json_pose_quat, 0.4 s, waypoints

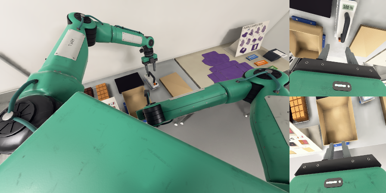R 321 135 213, 31 36 -88, 74 -67 0, 26. L 665 245 189, -18 -27 -94, 80 -60 2, 52. Base. Camera 118 33 744, 47 23 -85, 44 -90 0
{"right": {"position": [0.321, 0.135, 0.213], "rotation": [0.102, -0.886, -0.395, -0.222], "gripper": 0.026}, "left": {"position": [0.665, 0.245, 0.189], "rotation": [0.083, 0.882, 0.440, -0.145], "gripper": 0.052}, "base": [0.000, 0.000, 0.000]}

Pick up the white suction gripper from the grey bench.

{"right": {"position": [0.318, 0.135, 0.211], "rotation": [0.104, -0.884, -0.397, -0.224]}, "left": {"position": [0.687, 0.231, 0.166], "rotation": [0.088, 0.863, 0.473, -0.155]}}
